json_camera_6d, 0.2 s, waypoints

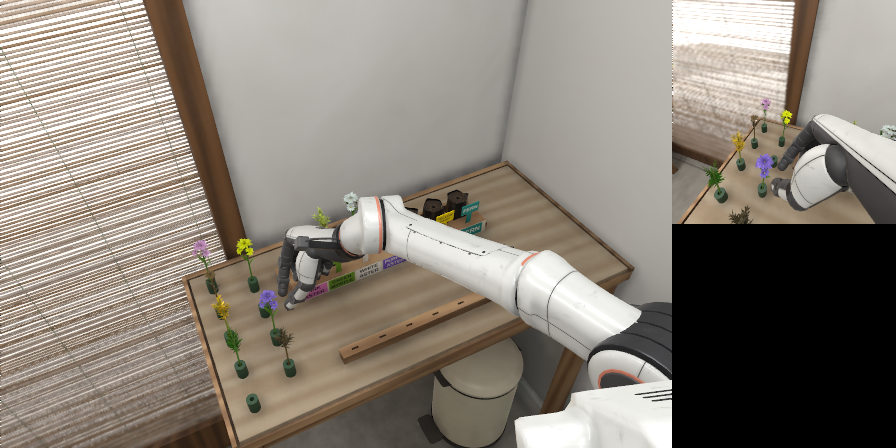R -92 134 1013, -35 82 46, -40 -57 72, 4, tips 21 48 176, 23 84 178, 9 62 106, -14 57 93, -31 55 85. Base. Camera 918, -8 -72 -68
{"arm": {"position": [-0.092, 0.134, 1.013], "rotation": [-0.848, -0.071, -0.525, -0.397, -0.570, 0.719], "gripper": 0.004, "thumb": [0.021, 0.048, 0.176], "index": [0.023, 0.084, 0.178], "middle": [0.009, 0.062, 0.106], "ring": [-0.014, 0.057, 0.093], "little": [-0.031, 0.055, 0.085]}, "base": [0.000, 0.000, 0.000]}

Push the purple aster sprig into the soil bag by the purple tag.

{"arm": {"position": [-0.092, 0.134, 1.013], "rotation": [-0.848, -0.074, -0.525, -0.396, -0.572, 0.719], "gripper": 0.004, "thumb": [0.021, 0.048, 0.176], "index": [0.023, 0.085, 0.178], "middle": [0.009, 0.062, 0.106], "ring": [-0.015, 0.057, 0.093], "little": [-0.030, 0.056, 0.084]}, "base": [0.000, 0.000, 0.000]}
